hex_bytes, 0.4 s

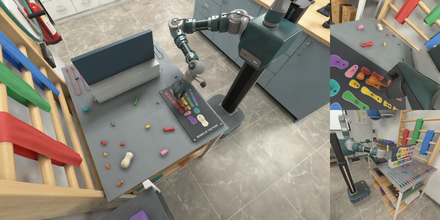R 72 842 553, 1 100 -2, -89 0 -46, 0, tips 15 36 125, 16 57 126, 7 45 63, -10 43 56, -22 42 51. Base. Camera 1692, -2 88 48, 100 2 0

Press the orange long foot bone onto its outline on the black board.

8107FC8937EF827800FFF800800800800800800800800800800800800800800800800800800
